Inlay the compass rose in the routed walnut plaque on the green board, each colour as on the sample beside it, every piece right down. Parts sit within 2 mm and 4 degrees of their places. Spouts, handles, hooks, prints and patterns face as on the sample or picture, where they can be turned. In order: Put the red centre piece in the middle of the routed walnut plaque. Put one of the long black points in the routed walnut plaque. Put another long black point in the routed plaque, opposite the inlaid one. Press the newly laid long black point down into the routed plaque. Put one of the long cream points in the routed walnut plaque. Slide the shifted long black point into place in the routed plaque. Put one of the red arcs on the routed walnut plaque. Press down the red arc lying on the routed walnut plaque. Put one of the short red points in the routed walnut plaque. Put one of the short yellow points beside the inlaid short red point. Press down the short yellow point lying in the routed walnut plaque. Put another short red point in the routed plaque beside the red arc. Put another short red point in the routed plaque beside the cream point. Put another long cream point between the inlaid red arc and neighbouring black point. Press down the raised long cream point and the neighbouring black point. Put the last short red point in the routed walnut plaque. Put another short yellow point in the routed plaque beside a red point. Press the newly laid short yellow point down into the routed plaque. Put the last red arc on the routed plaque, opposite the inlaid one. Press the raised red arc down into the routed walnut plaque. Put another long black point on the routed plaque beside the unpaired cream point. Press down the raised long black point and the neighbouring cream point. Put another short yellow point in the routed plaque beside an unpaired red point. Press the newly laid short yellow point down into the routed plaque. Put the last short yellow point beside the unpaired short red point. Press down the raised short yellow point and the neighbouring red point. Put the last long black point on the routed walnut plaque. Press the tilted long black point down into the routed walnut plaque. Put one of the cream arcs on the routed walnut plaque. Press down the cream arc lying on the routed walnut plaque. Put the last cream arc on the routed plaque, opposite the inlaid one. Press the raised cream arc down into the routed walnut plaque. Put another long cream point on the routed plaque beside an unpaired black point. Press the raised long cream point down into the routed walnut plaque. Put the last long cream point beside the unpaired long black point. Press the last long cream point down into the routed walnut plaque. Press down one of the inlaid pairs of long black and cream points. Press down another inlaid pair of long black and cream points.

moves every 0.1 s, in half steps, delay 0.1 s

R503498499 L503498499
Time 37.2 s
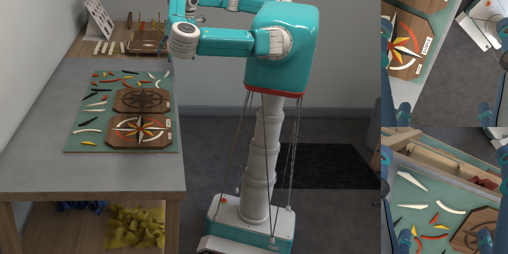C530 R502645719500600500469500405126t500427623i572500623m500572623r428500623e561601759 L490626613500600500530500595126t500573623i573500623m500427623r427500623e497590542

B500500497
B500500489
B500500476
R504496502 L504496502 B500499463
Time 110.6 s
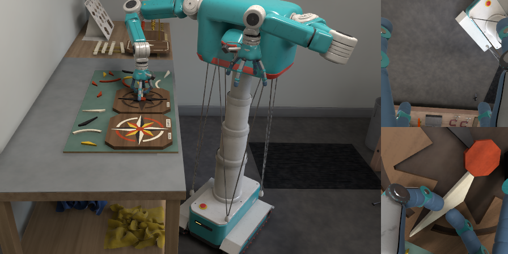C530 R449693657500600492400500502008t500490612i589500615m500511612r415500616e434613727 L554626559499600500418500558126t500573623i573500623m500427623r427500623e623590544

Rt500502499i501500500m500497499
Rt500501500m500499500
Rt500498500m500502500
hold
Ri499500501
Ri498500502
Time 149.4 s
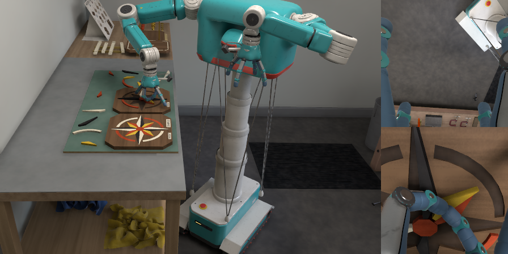C530 R461692638501600499435500424000t500495611i593500612m500505611r406500611e430613699 L553626559500600500418500558126t500573623i573500623m500427623r427500623e623590544

Rt500490501i504500497m500510501r497500497
Rt500490501m500510501r497500497
hold
Rr497500497
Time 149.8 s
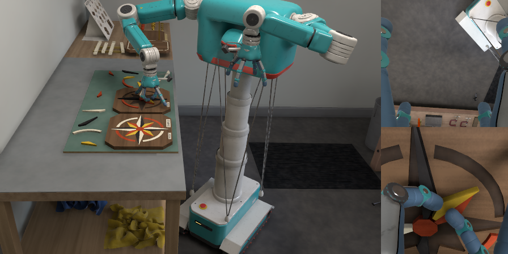C530 R461692638501600499435500424012t500487611i595500610m500512611r407500612e430613699 L553626559500600500418500558126t500573623i573500623m500427623r427500623e623590544

hold
Rr494500495
hold
Rr497500497
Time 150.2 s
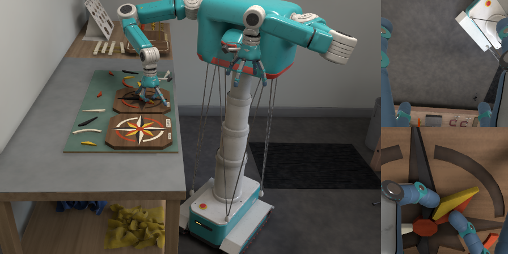C530 R461692638501600499435500424019t500484611i596500609m500516611r406500611e430613699 L553626559500600500418500558126t500573623i573500623m500427623r427500623e623590544

Rr498500498
hold
R502496501t500498500m500502500r497500497
R503484504t500490500m500511500
R504472504t500484502m500519504
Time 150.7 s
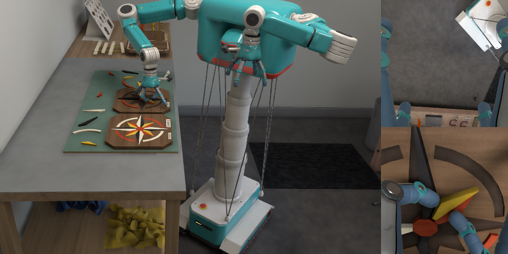C530 R461691638501600499435500424021t500483612i596500609m500517611r406500610e430613699 L553626559500600500418500558126t500573623i573500623m500427623r427500623e623590544

R506476505t500482508m500523511r498500498
R506488505t500482511
R509496504503500499500m500511508
R510498503m500505503
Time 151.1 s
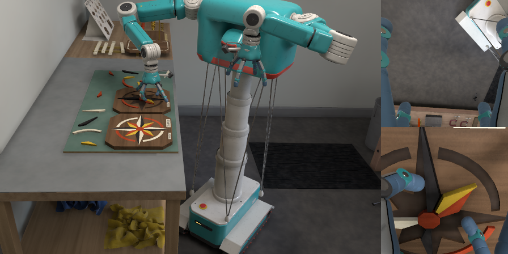C530 R462687638501600499435500424065t500461621i596500609m500540621r406500611e430611700 L554626559500600500418500558126t500573623i573500623m500427623r427500623e623590544

R513498500501500498500
R513496500501500498500
R514496498504500497500
R517496497
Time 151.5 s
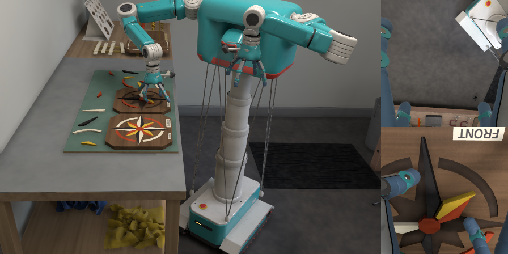C530 R465687638502600500435502424072t500458623i596500609m500543623r406500611e430611699 L553626559500600500418500558126t500573623i573500623m500427623r427500623e623590544

R517496497503500499500
R517494497505500498500
R517490497
R517490497504500497500
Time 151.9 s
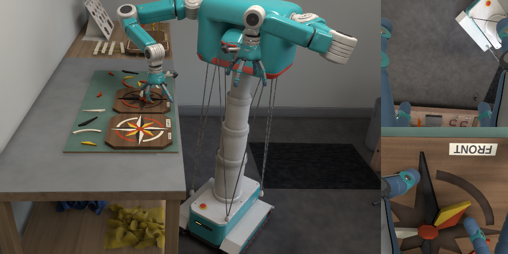C530 R469687638504600504435505424072t500458623i596500609m500543623r406500611e431613695 L553626559500600500418500558126t500573623i573500623m500427623r427500623e623590544

R517490497
R515490496503500499500
R514488498504500497500
R514490498504500497500
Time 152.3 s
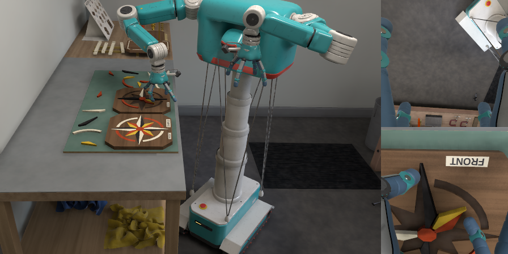C530 R472685637505600506435508424072t500458623i596500609m500543623r406500611e431613692 L553626559500600500418500558126t500573623i573500623m500427623r427500623e623590544

R513490497
R510492498
R507504499503500499500
R504518500
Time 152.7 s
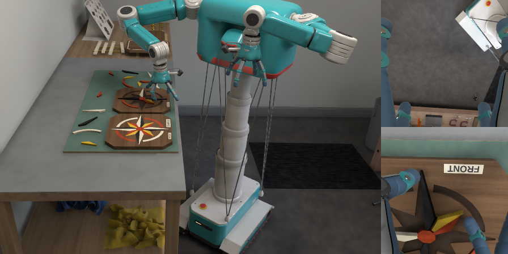C530 R474684636506600507435510425072t500458623i596500609m500543623r406500611e431613690 L554626559500600500418500558126t500573623i573500623m500427623r427500623e623590544

R502520501
R502514501
R501508503
R497502505
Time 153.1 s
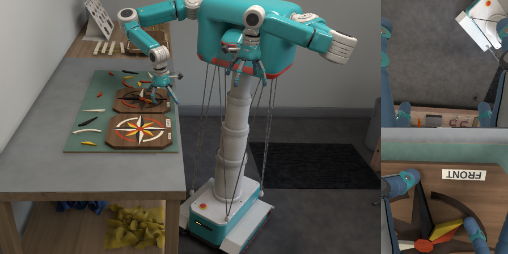C530 R475688636507599509435511425072t500458623i596500609m500543623r406500611e432615689 L553626559500600500418500558126t500573623i573500623m500427623r427500623e623590544

R496498504
R496496504
R496498504
R496498504
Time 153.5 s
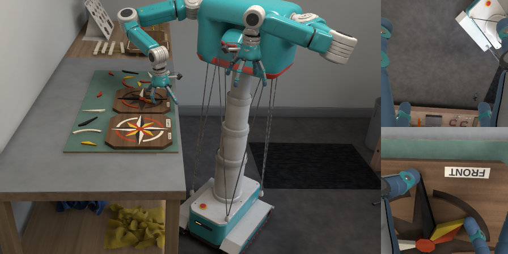C530 R474688637507599509435511425072t500458623i596500609m500543623r406500611e432615690 L553626559500600500418500558126t500573623i573500623m500427623r427500623e623590544

hold
hold
R502496501
R502494501
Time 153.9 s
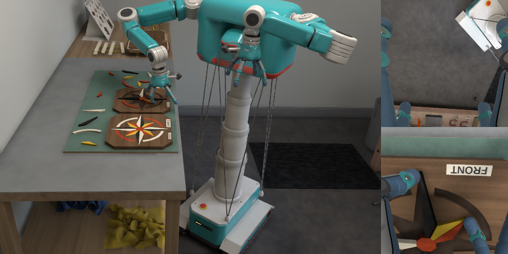C530 R473688637507599508435511425072t500458623i596500609m500543623r406500611e432615691 L553626559500600500418500558126t500573623i573500623m500427623r427500623e623590544

R503488499
R500484500
R483490503496500503500
R461498503492500507500
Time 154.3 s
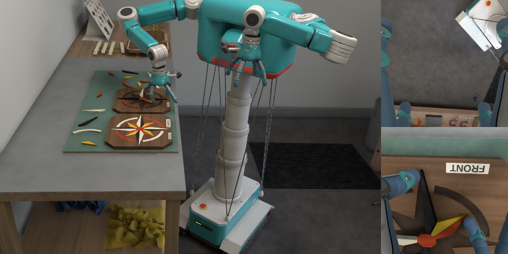C530 R473686637506599508435510425072t500458623i596500609m500543623r406500611e432614691 L554626559500600500418500558126t500573623i573500623m500427623r427500623e623590544

R447502503488500510500
R447502503488500510500
R466500501493500505500
R487498500496500503500
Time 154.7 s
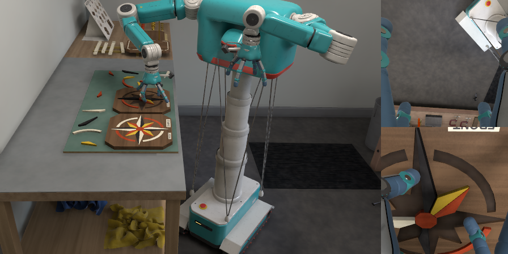C530 R462687637500600501435501424072t500458623i596500609m500543623r406500611e430612697 L553626559500600500418500558126t500573623i573500623m500427623r427500623e623590544

hold
hold
R516498490493500492500t500502497m500498497
R530496477485500481500t500507493m500489489
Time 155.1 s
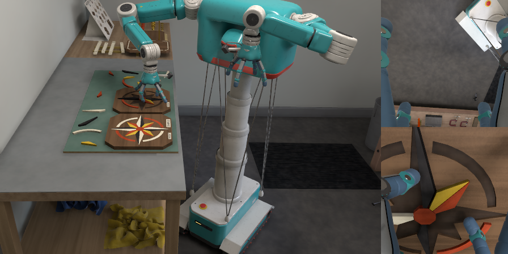C530 R461687636500600499435499424071t500458623i596500609m500543623r406500611e430611698 L553626559500600500418500558126t500573623i573500623m500427623r427500623e623590544

R534486472479500476500t500511489m500488488e500500513
R533476474477500475500t500512491m500489491
R532472476478500473500t500509494m500490496
R529472479478500473500m500489499
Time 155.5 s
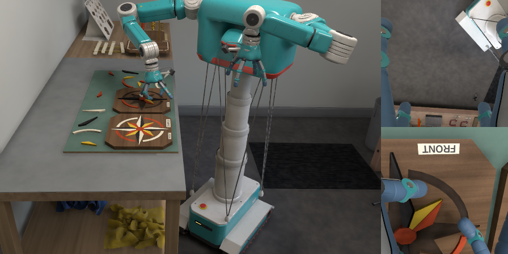C530 R469684630518597484435500424046t500470612i596500609m500530612r406500611e430612701 L553626559500600500418500558126t500573623i573500623m500427623r427500623e623590544

R523472480477500475500t500503499m500494499
R521472484477500475500t500503500m500495500
R517474488479498474500t500505500m500497500
R513478491479498474500t500504500m500499500
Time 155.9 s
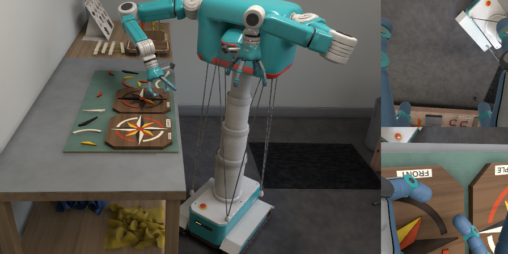C530 R475678625537587468435500424034t500475611i596500609m500522611r406500611e430612707 L553626559500600500418500558126t500573623i573500623m500427623r427500623e623590544

R507486495480500477500t500506497i499500501m500493496r499500499
R500498500482502482500t500502500i500500499m500499500r498500498
R499506502489502490500t500503498i499500501m500493497
R502508501496500496500t500507496i497500503m500488493r501500500
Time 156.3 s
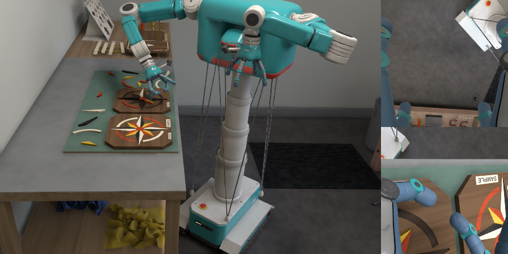C530 R476676624550575457435500424024t500480610i595500609m500518610r407500611e431614713 L553626559500600500418500558126t500573623i573500623m500427623r427500623e623590544

R504508500t500500501i501500499m500502501r498500498
R504510500499500497500
R505516498497500496500r497500498
R505522498496500496500r497500498
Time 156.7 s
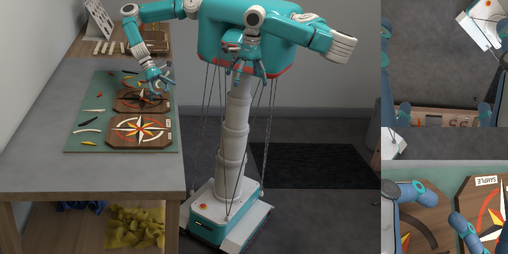C530 R476677624550575456435499424022t500481610i595500609m500517610r406500610e432616714 L554626559499600500418500558126t500573623i573500623m500427623r427500623e623590544

R504524500m500502501r497500498
Rr498500498
R500522504496498491500
R500522504r498500498
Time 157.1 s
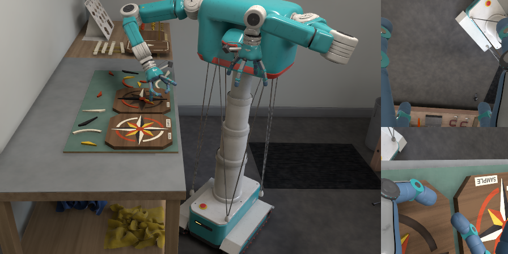C530 R477677623549576456434499425026t500480611i596500608m500519611r403500608e431616713 L554626559499600500418500558126t500573623i573500623m500427623r427500623e623590544

Rr499500499
R500520504
R499508506496498494500
R496496507499496497500
R500490504506496505500
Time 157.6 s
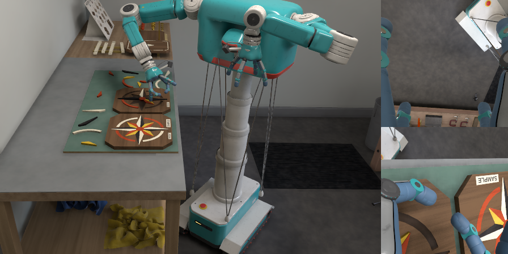C530 R476677624548577457434499425026t500480611i596500608m500519611r405500609e431615713 L554626559499600500418500558126t500573623i573500623m500427623r427500623e623590544

R504490504516498517500t500504500m500497500r500500499
R503492508521500524500t500505498i499500501m500493497r502500502
R490494515522502527500t500503500i500500501m500497500r501500501
R476504530522504527500t500505497i498500502m500492496r502500502
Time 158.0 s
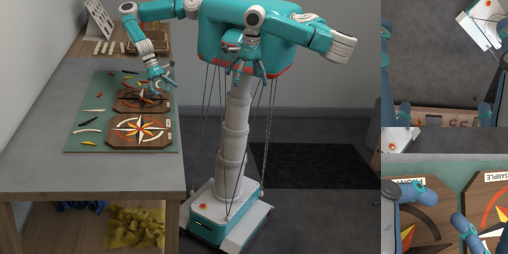C530 R476676625539586467435500424021t500483611i596500608m500517611r404500608e430612708 L554626559499600500418500558126t500573623i573500623m500427623r427500623e623590544

R465516547522506527500t500510494i495500504m500486490r504500503e497476496
R454524564525508526500t500501499i499500500m500497499r500500499
R445526575525508526500t500496503i503500497m500506504r498500498
R441526582525508526500i507500494r498500498
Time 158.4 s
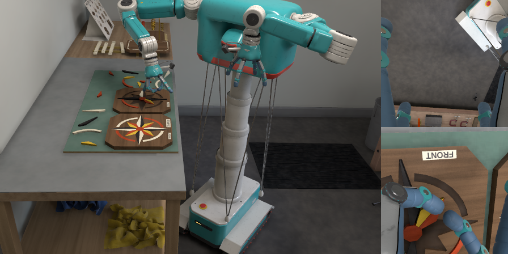C530 R468680635519597483432500427003t500490606i591500613m500507604r409500613e429607707 L554626559499600500418500558126t500573623i573500623m500427623r427500623e623590544

R441524582524510523500
R441518582518510518500t500499501i503500497
R441510582511508510500i501500499r497500497
R441504582504508504500
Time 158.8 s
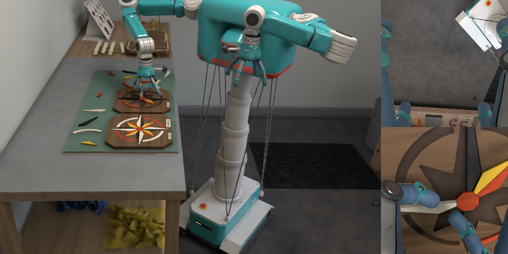C530 R454686653501600498427500432019t500484611i596500609m500516611r410500614e430603716 L554626559500600500418500558126t500573623i573500623m500427623r427500623e623590544

R438500583501510503500
R439496581502510501500
R439496581500510500500
R438498583500510500500
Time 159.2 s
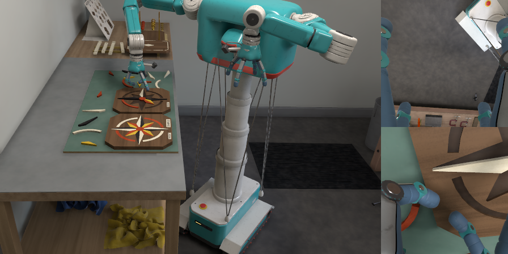C530 R440686671499600501422500437019t500484611i596500609m500516611r410500614e434594731 L554626559500600500418500558126t500573623i573500623m500427623r427500623e623590544

R438498583500510500500
R438498583500510500500
R439498581500508500500
R439498581500508500500
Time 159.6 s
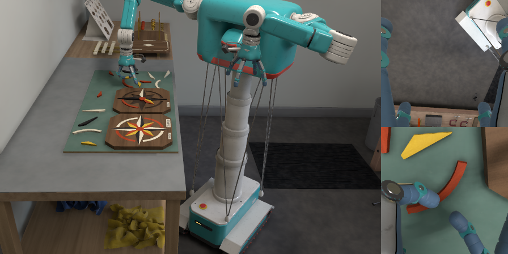C530 R426686689499600501418500443019t500484611i596500609m500516611r410500614e440584741 L554626559500600500418500558126t500573623i573500623m500427623r427500623e623590544

R438498583500510500500
R438498583502510501500
R440498580501510503500
R446504572499508502500
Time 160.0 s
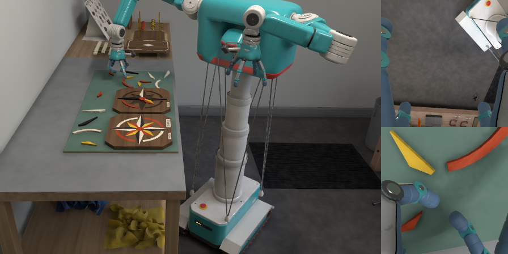C530 R412686707500600501414500449019t500484611i596500609m500516611r410500614e443580745 L554626559499600500418500558126t500573623i573500623m500427623r427500623e623590544

R454508564500506500500
R468516546500504500500
R477522533502504501500
R486522520
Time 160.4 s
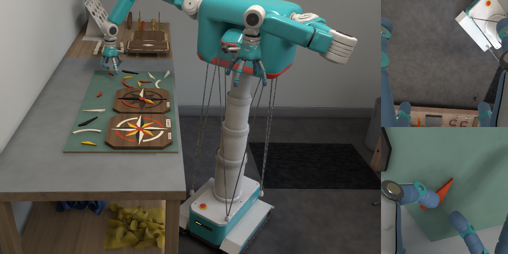C530 R401689721499600500411500454019t500484611i596500609m500516611r410500614e443581745 L554626559499600500418500558126t500573623i573500623m500427623r427500623e623590544

R493516510
hold
R502500501
R502498501
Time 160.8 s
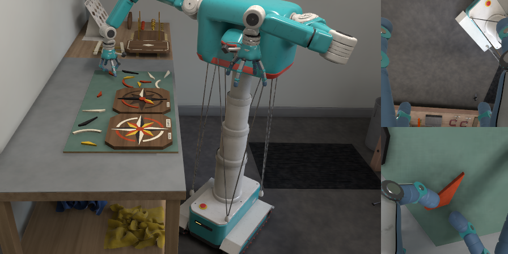C530 R399693723499600501411500455019t500484611i596500609m500516611r410500614e442584745 L553626559500600500418500558126t500573623i573500623m500427623r427500623e623590544

hold
hold
R500506500498500499500
R501514503
R501514503
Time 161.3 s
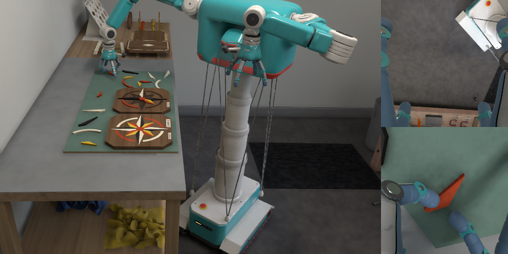C530 R399694723500600501411500455019t500484611i596500609m500516611r410500614e442585744 L554626559499600500418500558126t500573623i573500623m500427623r427500623e623590544

R500510500
R500506500
hold
hold
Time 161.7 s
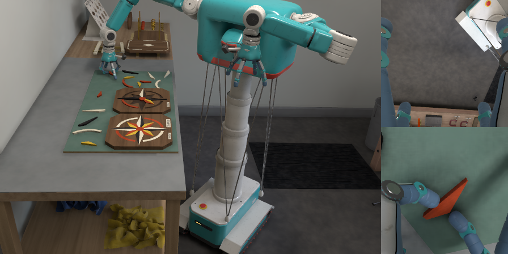C530 R399696724500600501411500455019t500484611i596500609m500516611r410500614e441587744 L554626559500600500418500558126t500573623i573500623m500427623r427500623e623590544

Rt500504500m500496500r493500494
Rt500505500m500495500
Rt500505500m500495500r494500495
Rt500505500m500495500
Rt500501499i499500501m500497498
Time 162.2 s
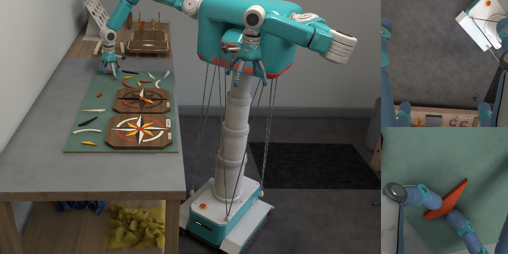C530 R399696724500600501411500455012t500488612i596500609m500513612r406500610e441587744 L554626559500600500418500558126t500573623i573500623m500427623r427500623e623590544

Rt500502498i496500503m500496497r502500501
Ri495500504m500496496r504500503
Rt500504498i495500504m500495497r504500503
Ri495500504r505500504
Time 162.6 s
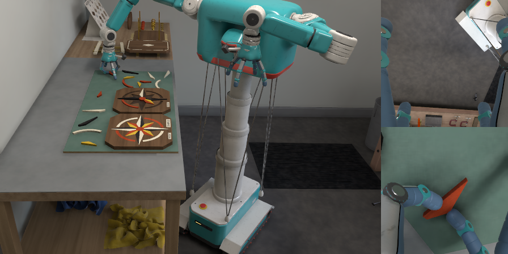C530 R399696724500600501411500455012t500488611i593500611m500513611r407500611e441587744 L553626559500600500418500558126t500573623i573500623m500427623r427500623e623590544

Ri495500504r505500504
hold
R500496500i497500502r504500503
R500488500
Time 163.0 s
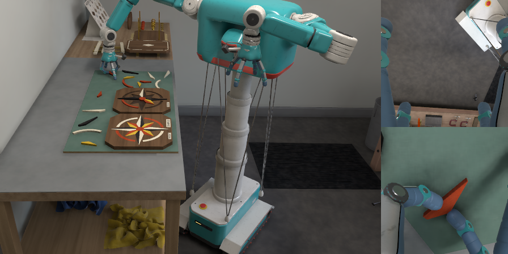C530 R399696724500600501411500455011t500488612i588500615m500513612r412500615e441587744 L554626559499600500418500558126t500573623i573500623m500427623r427500623e623590544

R503478499
R505468494500504500500
R510464485500508500500i499500501
R517466466500512500500
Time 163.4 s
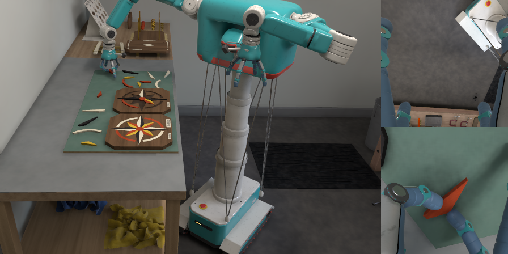C530 R400692723500600501410500456011t500488612i586500616m500513612r414500617e442584745 L554626559500600500418500558126t500573623i573500623m500427623r427500623e623590544

R526470448500520500500
R535480430500528500500i501500499
R541494418498532499500
R544498412498534499500
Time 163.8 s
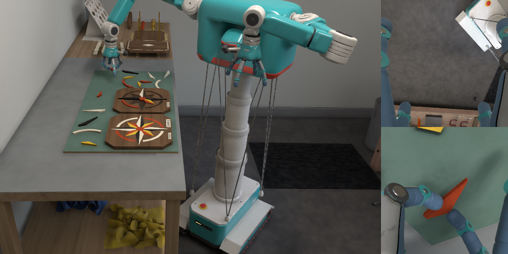C530 R405686712499600501405500470011t500488612i586500617m500513612r414500617e443580745 L554626559500600500418500558126t500573623i573500623m500427623r427500623e623590544

R544498412500536500500i499500500
R544498412500536500500e479524471
R544498412498536499500e478524469
R544498412498536499500e478526464
